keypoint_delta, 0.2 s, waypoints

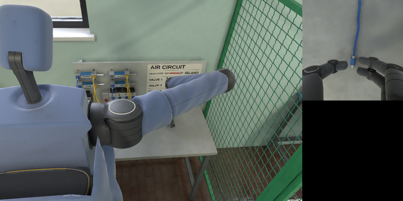R 213 1249 1127, 14 99 1, -11 1 99, 23, tips 0 -23 159, 15 22 160, -15 22 160. Base. Camera 1289, 3 68 74, 100 -5 0

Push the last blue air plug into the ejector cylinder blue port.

R501518502500500505501500496t500500500i500500500m500500500 B500500500
